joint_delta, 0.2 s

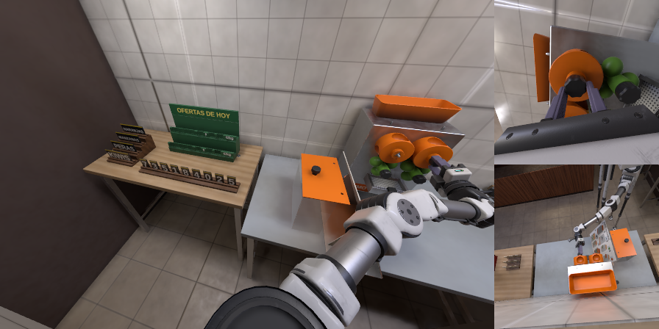R joints 34 92 116 41 -17 -71 142, 888 -552 321, 100 -1 0, 0 -37 -93, 36. Torso joints 684. Base. Camera 252 21 724, 74 19 -65, 24 -97 0

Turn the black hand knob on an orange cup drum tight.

R501501501505501498505532 B500500500
